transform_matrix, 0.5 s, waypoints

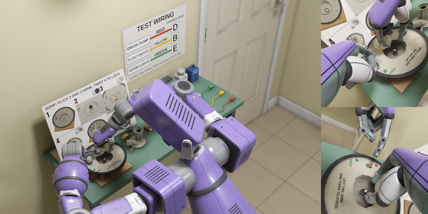R 476 147 93, 1 0 -100, 42 91 0, 12, tips 15 27 124, 15 66 125, 6 43 73, -10 40 65. L 428 261 113, -14 -13 -98, -90 42 7, 0, tips 32 -78 94, 29 -110 121, 5 -40 64, -10 -37 58. Base. Camera -588 797 1337, 57 -52 -63, -68 -73 -1
right matrix: -0.909 0.418 0.013 0.476 0.418 0.909 -0.004 0.147 -0.013 0.001 -1.000 0.093; gripper: 0.012; thumb: 0.015 0.027 0.124; index: 0.015 0.066 0.125; middle: 0.006 0.043 0.073; ring: -0.010 0.040 0.065
left matrix: -0.404 -0.904 -0.138 0.428 -0.898 0.421 -0.126 0.261 0.172 0.073 -0.982 0.113; gripper: 0.000; thumb: 0.032 -0.078 0.094; index: 0.029 -0.110 0.121; middle: 0.005 -0.040 0.064; ring: -0.010 -0.037 0.058
base: 0.000 0.000 0.000

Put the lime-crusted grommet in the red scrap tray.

right matrix: -0.928 0.372 0.030 0.479 0.372 0.928 -0.013 0.150 -0.033 0.000 -0.999 0.048; gripper: 0.010; thumb: 0.015 0.028 0.124; index: 0.014 0.065 0.125; middle: 0.006 0.043 0.075; ring: -0.010 0.040 0.067
left ring: -0.010 -0.037 0.059
